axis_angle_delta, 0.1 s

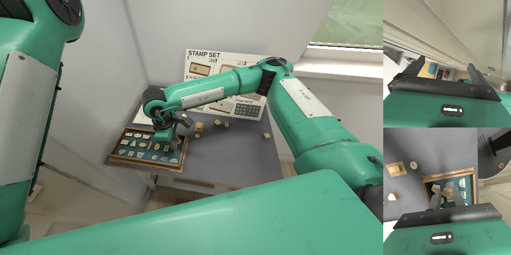R 424 -13 76, -8 -17 -98, -93 37 1, 30. L 237 295 767, -39 76 -52, 68 -15 -72, 110. Base. Head -12 52. Camera 128 -17 549, 60 -13 -79, -21 -98 0

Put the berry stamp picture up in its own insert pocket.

right position: -0.6 -0.2 -0.8; rotation: -0.28 0.90 -0.33 0.4; gripper: 2.4
left position: 0.0 0.0 0.0; rotation: -1.00 0.01 0.00 0.1
base: 0.0 0.0 0.0
